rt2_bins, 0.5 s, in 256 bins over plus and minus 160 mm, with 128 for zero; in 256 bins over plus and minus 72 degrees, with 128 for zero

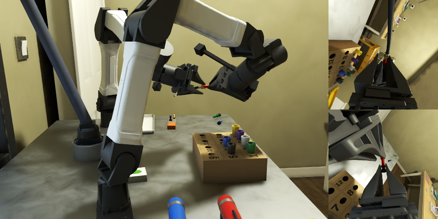R 367 -37 195, -6 87 -48, 51 44 74, 13. L 342 -8 183, 94 1 -34, 32 28 91, 27. Camera 65 -876 340, 18 95 -24, 98 -19 -3

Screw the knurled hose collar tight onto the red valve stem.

0 128 128 128 128 128 128 247 134 130 129 60 185 89 163
